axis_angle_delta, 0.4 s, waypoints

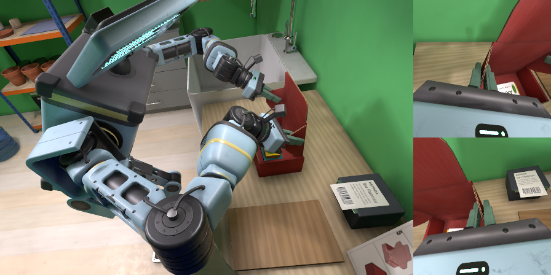R 623 -164 954, 84 12 -53, 14 -99 0, 9. L 617 48 952, 81 -28 -52, -33 -94 -1, 8. Base. Camera 415 -632 1460, -7 72 -69, 99 -3 -14

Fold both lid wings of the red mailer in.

right position: -0.2 0.7 0.0; rotation: 0.05 0.01 -1.00 16.5; gripper: 0.9
left position: -0.1 -1.1 -0.2; rotation: -0.07 0.02 1.00 24.3; gripper: 0.9
base: 0.0 0.0 0.0
